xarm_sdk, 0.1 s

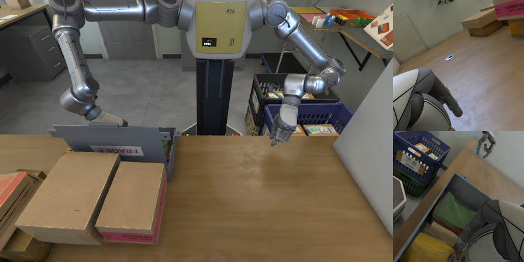R 521 -408 74, 0 0 -100, 10 100 0, 0, tips 17 43 133, 18 59 135, 7 49 68, -11 47 60. L 527 213 94, 13 -23 -96, -98 12 -16, 16, tips 15 -28 134, 16 -73 136, 7 -47 80, -11 -43 72. Base. Camera 1099 -71 682, -72 -3 -69, -3 100 -1
right.set_servo_cartesian([520.9, -407.7, 74.1, -180.0, 0.0, 174.5])
right.set_gripper_position(0)
right.move_thumb(17.4, 43.3, 133.4)
right.move_index(17.6, 59.2, 134.6)
right.move_middle(7.0, 48.6, 67.7)
right.move_ring(-10.8, 46.5, 60.4)
left.set_servo_cartesian([527.3, 212.8, 94.0, -170.4, -12.0, -98.8])
left.set_gripper_position(131)
left.move_thumb(14.9, -28.0, 133.9)
left.move_index(16.5, -73.2, 135.5)
left.move_middle(6.8, -47.2, 80.2)
left.move_ring(-10.7, -43.2, 71.5)
base.move(0.0, 0.0, 0.0)

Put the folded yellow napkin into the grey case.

right.set_servo_cartesian([520.6, -400.2, 68.0, -180.0, -0.1, 173.0])
right.move_thumb(18.4, 57.3, 128.4)
right.move_index(19.8, 44.9, 128.7)
right.move_middle(6.9, 48.6, 67.7)
right.move_ring(-10.8, 46.4, 60.9)
left.set_servo_cartesian([527.2, 212.8, 93.9, -170.4, -12.1, -98.8])
left.set_gripper_position(132)
left.move_thumb(15.2, -28.4, 134.0)
left.move_index(16.1, -72.8, 135.5)
left.move_middle(6.8, -47.2, 80.1)
left.move_ring(-10.7, -43.0, 70.8)
base.move(0.0, 0.1, 0.0)
